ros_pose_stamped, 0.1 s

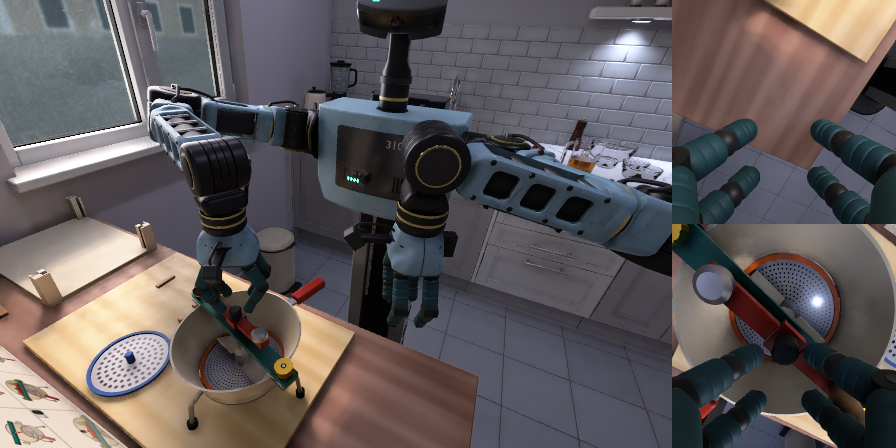R 474 -94 1056, 0 0 -100, 50 -87 0, 25, tips 18 -21 131, 19 21 131, -19 20 131, -19 -20 131. L 402 154 1095, 0 0 -100, -90 -44 0, 34, tips 19 25 131, 19 -25 131, -19 -25 131, -19 25 131. Base. Camera 751 203 1422, -78 -36 -51, -44 90 4
right_pose: {position: {x: 0.4741, y: -0.0939, z: 1.0563}, orientation: {x: -0.966, y: -0.258, z: 0.001, w: 0.002}}
right_gripper: {position: 0.0251}
right_thumb: {thumb_x: 0.0185, thumb_y: -0.0206, thumb_z: 0.1307}
right_index: {index_x: 0.0186, index_y: 0.0207, index_z: 0.1310}
right_middle: {middle_x: -0.0186, middle_y: 0.0202, middle_z: 0.1312}
right_ring: {ring_x: -0.0186, ring_y: -0.0203, ring_z: 0.1312}
left_pose: {position: {x: 0.4020, y: 0.1540, z: 1.0947}, orientation: {x: 0.848, y: -0.531, z: -0.002, w: 0.001}}
left_gripper: {position: 0.0340}
left_thumb: {thumb_x: 0.0186, thumb_y: 0.0249, thumb_z: 0.1307}
left_index: {index_x: 0.0186, index_y: -0.0253, index_z: 0.1310}
left_middle: {middle_x: -0.0186, middle_y: -0.0249, middle_z: 0.1309}
left_ring: {ring_x: -0.0186, ring_y: 0.0247, ring_z: 0.1311}
base: {forward: 0.0000, left: 0.0000, turn_left: 0.000}

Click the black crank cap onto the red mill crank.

right_pose: {position: {x: 0.4747, y: -0.0943, z: 1.0487}, orientation: {x: -0.966, y: -0.257, z: 0.001, w: 0.003}}
right_gripper: {position: 0.0166}
right_thumb: {thumb_x: 0.0185, thumb_y: -0.0174, thumb_z: 0.1307}
right_index: {index_x: 0.0186, index_y: 0.0163, index_z: 0.1310}
right_middle: {middle_x: -0.0186, middle_y: 0.0152, middle_z: 0.1312}
right_ring: {ring_x: -0.0186, ring_y: -0.0159, ring_z: 0.1311}
left_pose: {position: {x: 0.4021, y: 0.1540, z: 1.0944}, orientation: {x: 0.848, y: -0.530, z: -0.003, w: 0.000}}
left_gripper: {position: 0.0342}
left_thumb: {thumb_x: 0.0192, thumb_y: 0.0252, thumb_z: 0.1314}
left_middle: {middle_x: -0.0186, middle_y: -0.0252, middle_z: 0.1307}
left_ring: {ring_x: -0.0186, ring_y: 0.0251, ring_z: 0.1311}
